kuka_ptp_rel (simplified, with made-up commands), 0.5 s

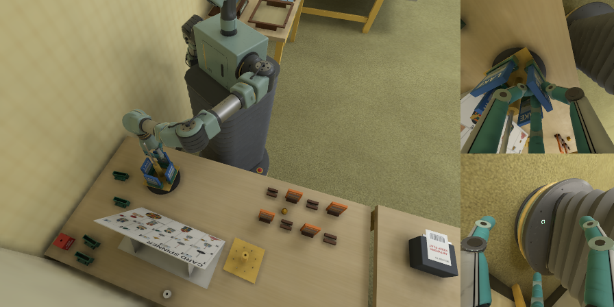R joints -20 36 -57 44 -54 32 36, -78 -314 407, -12 48 -87, 42 82 39, 142, tips 0 -82 147, 71 41 147, -71 41 147. L joints 90 11 -105 86 -117 99 -102, 488 32 875, -8 11 -99, -82 -57 1, 8, tips 0 15 147, 8 -7 145, -8 -7 145. Torso joints 365. Base. Camera 620 704 1820, -34 -41 -85, -76 66 -1

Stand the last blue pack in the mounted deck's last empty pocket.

L: PTP_REL {A1 -1.96, A2 3.55, A3 1.10, A4 4.73, A5 -2.41, A6 -4.35, A7 2.78}
L: GRIP(0.0)
